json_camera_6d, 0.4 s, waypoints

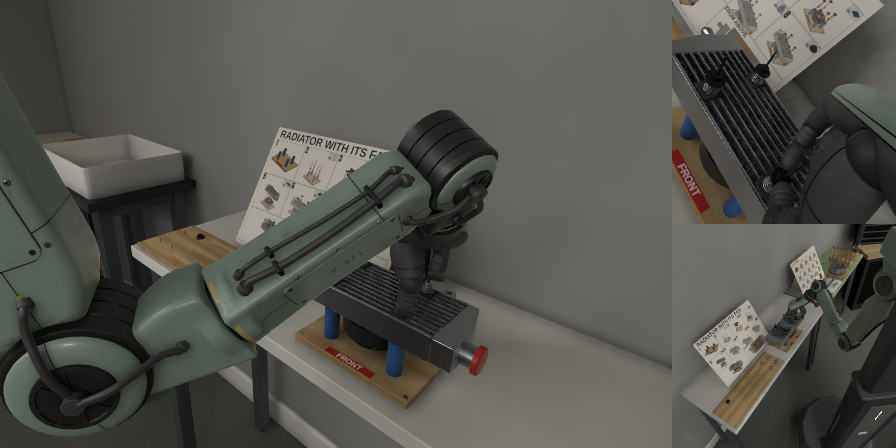R 96 107 580, -4 92 39, 23 -37 90, 6, tips 22 37 128, 24 71 130, 8 54 76, -14 52 68. Base. Camera 445, 4 -92 -39
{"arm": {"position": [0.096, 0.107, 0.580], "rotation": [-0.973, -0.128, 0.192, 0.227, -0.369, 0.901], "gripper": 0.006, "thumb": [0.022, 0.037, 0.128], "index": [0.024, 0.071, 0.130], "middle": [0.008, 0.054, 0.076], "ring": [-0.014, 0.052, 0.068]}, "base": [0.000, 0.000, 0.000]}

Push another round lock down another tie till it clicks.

{"arm": {"position": [0.096, 0.118, 0.584], "rotation": [-0.973, -0.128, 0.192, 0.226, -0.360, 0.905], "gripper": 0.000, "thumb": [0.023, 0.050, 0.123], "index": [0.026, 0.059, 0.125], "middle": [0.008, 0.054, 0.076], "ring": [-0.014, 0.052, 0.068]}, "base": [0.000, 0.000, 0.000]}
